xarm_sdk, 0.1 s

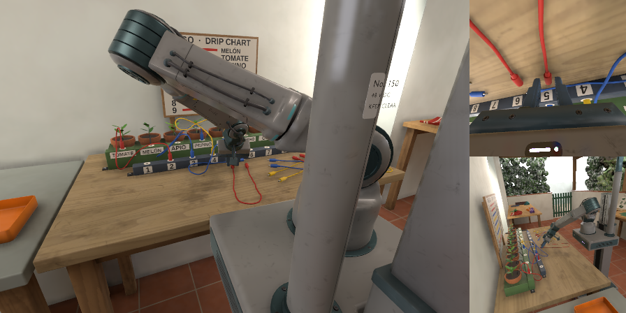R 543 41 24, 55 -15 -82, 26 97 -1, 25. Base. Camera -228 299 367, 88 -30 -36, -32 -95 1
arm.set_servo_cartesian([542.8, 41.2, 24.2, -179.4, 35.1, 165.5])
arm.set_gripper_position(191)
base.move(0.0, 0.0, 0.0)

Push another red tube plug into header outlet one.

arm.set_servo_cartesian([543.5, 42.1, 13.1, -179.5, 35.2, 165.6])
base.move(-0.1, 0.0, 0.0)
